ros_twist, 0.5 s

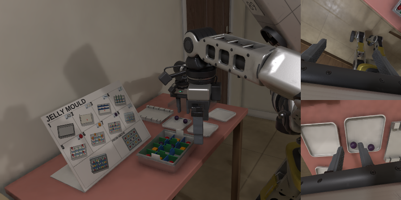R 445 -291 86, 0 0 -100, 98 -18 0, 34. L 288 282 315, 0 0 -100, 0 -100 0, 110. Base. Camera 211 890 647, 29 -88 -38, -96 -28 -8

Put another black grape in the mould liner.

right_twist: {linear: {x: -0.003, y: -0.038, z: -0.039}, angular: {x: 0.01, y: -0.01, z: 0.02}}
right_gripper: {position: 0.034}
left_twist: {linear: {x: 0.000, y: 0.000, z: 0.000}, angular: {x: 0.00, y: 0.00, z: 0.00}}
left_gripper: {position: 0.110}
cmd_vel: {linear: {x: 0.000, y: 0.000}, angular: {z: 0.000}}
